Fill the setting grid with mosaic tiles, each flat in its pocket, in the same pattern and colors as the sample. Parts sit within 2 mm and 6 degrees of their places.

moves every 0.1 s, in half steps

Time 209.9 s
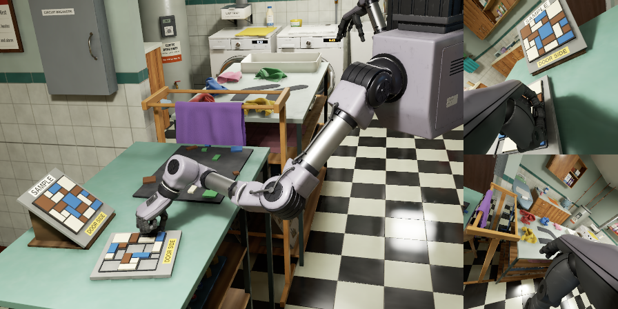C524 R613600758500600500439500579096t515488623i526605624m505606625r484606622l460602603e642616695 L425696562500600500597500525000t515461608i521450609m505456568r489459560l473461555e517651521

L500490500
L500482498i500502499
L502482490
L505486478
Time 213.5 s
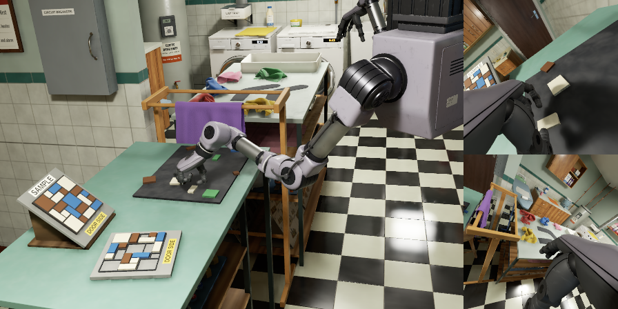C524 R613600758500600500439500579096t515488623i526605624m505606625r484606622l460602603e642616695 L449693632500600500599500487024t515480609i523427610m505456575r489460566l473462560e534661577

hold
hold
hold
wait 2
L498512500500498500500t500495500i499503500
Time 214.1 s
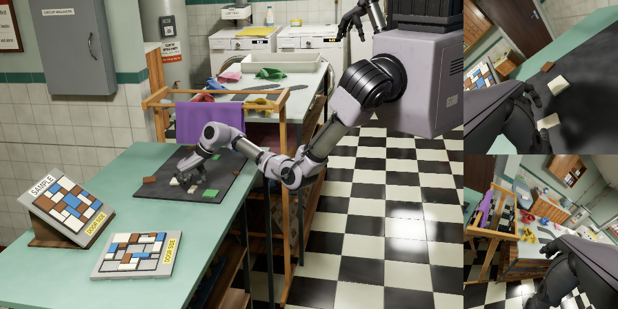C524 R613600758500600500439500579096t515488623i526605624m505606625r484606622l460602603e642616695 L449694632500600500599500487024t515480609i523427610m505456575r489460566l473462560e534661577

L496522500t500494500i499505500
L498524500500498500500
L500516500i499505500
L500510500i499505500
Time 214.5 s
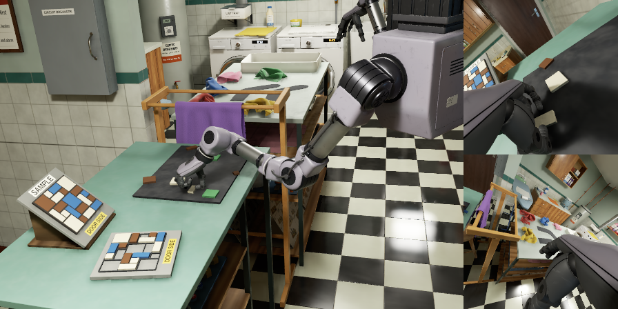C524 R613600758500600500439500579096t515488623i526605624m505606625r484606622l460602603e642616695 L449698632500600500599500488015t515474609i523433610m505456575r489460566l473462560e535661577

Li499505500
Lt500498500i499505500
Lt500497500i499505500
Lt500496500i499505500
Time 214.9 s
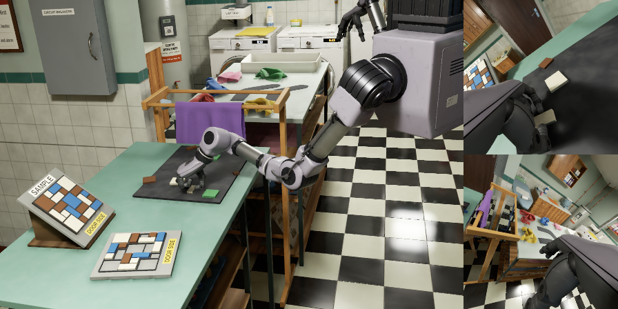C524 R613600758500600500439500579096t515488623i526605624m505606625r484606622l460602603e642616695 L449698632500600500599500488010t515473609i522440610m505456575r489460566l473462560e535661577

Lt500496500i499505500
Lt500500499i500501499
Lt501497498i500503498m500500498r500500499l500500499
Li500503497m500500497r500500497l500500497
Lt501495498i500505498m500500497
